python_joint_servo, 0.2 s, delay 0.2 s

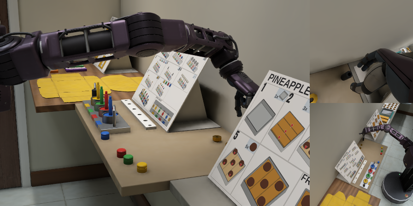R joints 113 51 -134 57 78 -76 93, 545 -523 126, 0 1 -100, 6 -100 -1, 37, tips 13 14 104, 20 64 105, 5 65 106, -8 34 55, -18 33 50. Torso joints 578. Base. Camera -443 -1050 463, 73 63 -27, 66 -75 1
arm.servo_j([1.969, 0.894, -2.338, 1.003, 1.369, -1.332, 1.629])
arm.gripper.move(0.037)
arm.move_thumb(0.013, 0.014, 0.104)
arm.move_index(0.020, 0.064, 0.105)
arm.move_middle(0.005, 0.065, 0.106)
arm.move_ring(-0.008, 0.034, 0.055)
arm.move_little(-0.018, 0.033, 0.050)
torso.move(0.578)
base.move(0.000, 0.000, 0.000)

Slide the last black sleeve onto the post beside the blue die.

arm.servo_j([1.753, 0.828, -2.288, 0.728, 1.429, -1.270, 1.638])
arm.move_thumb(0.012, 0.015, 0.105)
arm.move_little(-0.017, 0.032, 0.050)
